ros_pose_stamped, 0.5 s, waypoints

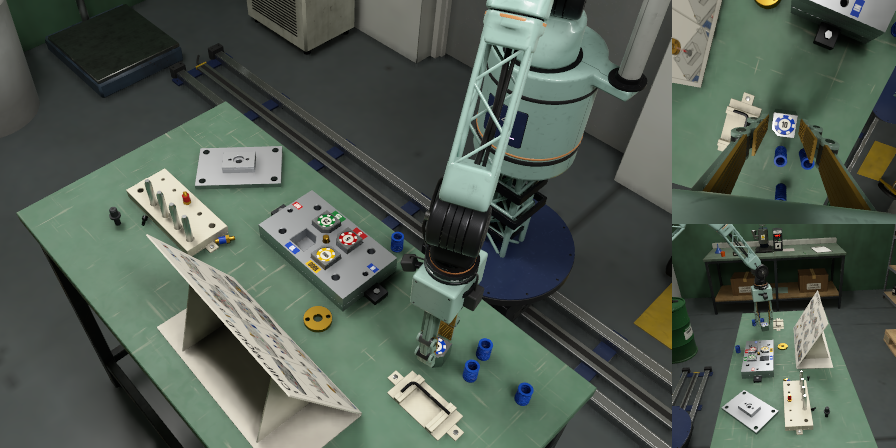R 781 341 58, 0 0 -100, -98 -20 0, 61. Base. Camera 1390 741 1198, -44 -50 -75, -74 67 -1
pose: {position: {x: 0.7810, y: 0.3409, z: 0.0583}, orientation: {x: -0.775, y: 0.631, z: -0.001, w: 0.001}}
gripper: {position: 0.0614}
base: {forward: 0.0000, left: 0.0000, turn_left: 0.000}

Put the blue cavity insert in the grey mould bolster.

pose: {position: {x: 0.7810, y: 0.3412, z: 0.0555}, orientation: {x: -0.775, y: 0.631, z: -0.001, w: 0.002}}
gripper: {position: 0.0214}
base: {forward: 0.0000, left: -0.0001, turn_left: 0.000}
